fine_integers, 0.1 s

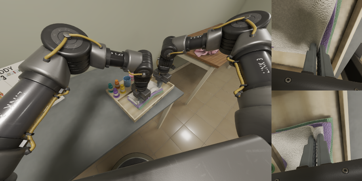R 558 -277 69, 0 0 -100, -85 -52 0, 4. L 457 -111 69, 0 0 -100, -86 -52 0, 4. Base. Head -11 49. Camera 127 -16 556, 65 -13 -75, -20 -98 0
55764,-27665,6853,-27366,15387,-25,413,45738,-11125,6865,-27326,15439,-29,428,0,0,0,-2001,8504

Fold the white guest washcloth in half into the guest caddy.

55192,-28072,6029,-27359,15428,-38,0,45091,-11414,5947,-27331,15475,12,0,-1,0,-2,-1995,8504
